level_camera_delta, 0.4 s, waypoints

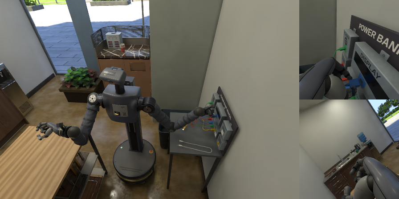R -698 692 558, -86 16 -48, -51 -23 83, 17, tips 17 24 106, 17 69 107, 6 43 74, -10 41 66, -21 39 60. L 509 921 904, 68 73 -8, -13 2 -99, 8, tips 16 -29 124, 15 -60 126, 6 -45 63, -10 -42 56, -22 -42 51. Base. Camera 1142, -2 63 78, 100 3 0

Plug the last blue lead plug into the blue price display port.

R500500500500500500501t499501500i499500500m500500500r500500500l500500500 L503499499500500500492t501489497i502513495m500500500r500500500l500500500
